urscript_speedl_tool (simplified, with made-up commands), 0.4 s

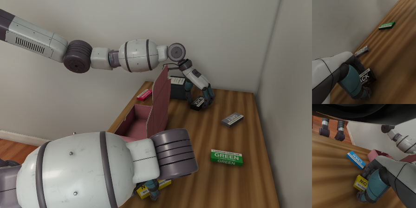R -31 510 407, 8 99 8, -52 -3 85, 53, tips 22 20 153, 30 94 155, 6 94 155. L 191 510 868, 9 99 9, -82 2 57, 53, tips 21 -20 153, 30 -94 155, 6 -94 155. Base. Camera 534, -1 51 86, 100 1 0

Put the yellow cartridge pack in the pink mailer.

right: speedl(in_tool([0.001, -0.001, 0.010, 0.00, 0.00, -0.02]), a=5)
right: rq_move(189)
right: set_thumb([-0.001, 0.011, 0.000])
right: set_index([0.000, -0.016, 0.000])
right: set_middle([0.000, -0.017, 0.000])
left: speedl(in_tool([0.000, -0.001, 0.011, 0.00, 0.00, 0.00]), a=5)
left: rq_move(169)
left: set_thumb([-0.001, -0.014, 0.000])
left: set_index([0.000, 0.016, 0.000])
left: set_middle([0.000, 0.016, 0.000])
set_base([0.000, 0.000, 0.000])
